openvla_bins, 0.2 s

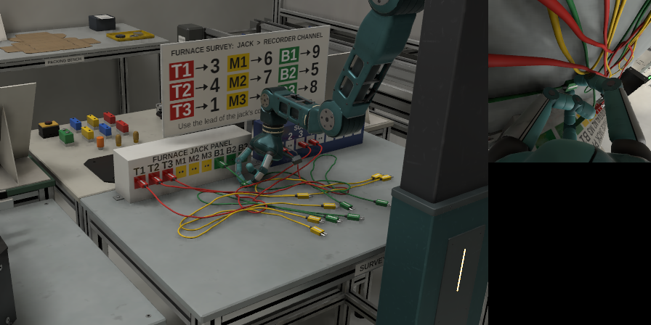R 11 56 1740, -47 87 -18, -48 -42 -77, 25, tips 0 29 107, 15 9 149, -14 8 148. Base. Camera 730, 3 -92 -39

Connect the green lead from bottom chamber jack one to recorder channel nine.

128 128 128 128 128 128 19 128 128 128 128 128 128 128 128 128 128 128 128
